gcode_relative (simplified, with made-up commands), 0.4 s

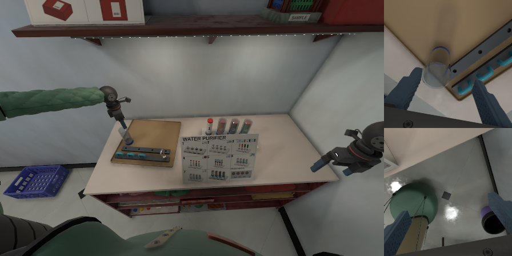R 437 -499 317, 0 0 -100, 0 -100 0, 110. L 686 513 209, 0 -1 -100, -78 -63 0, 72. Base. Head 7 47. Camera 138 10 818, 67 8 -74, 12 -99 0

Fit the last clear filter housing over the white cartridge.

T1 G91 G1 X0.5 Y0.4 Z0.0
T2 G91 G1 X-4.8 Y26.1 Z-26.3 A0.1 B0.1 C6.8 S72.0
